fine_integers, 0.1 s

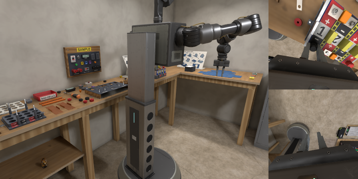R 501 -290 1032, 0 0 -100, 38 -92 0, 27. L 603 471 969, 0 0 -100, 91 41 0, 23. Base. Camera -880 -801 1321, 63 71 -30, 75 -66 0
50141,-29017,103188,-30811,-6108,21,2684,60255,47139,96942,-17097,-26299,19,2273,0,0,0

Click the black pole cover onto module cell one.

50089,-29083,103213,-30806,-6104,6,2684,60270,47140,97122,-17096,-26316,-21,0,-3,0,0
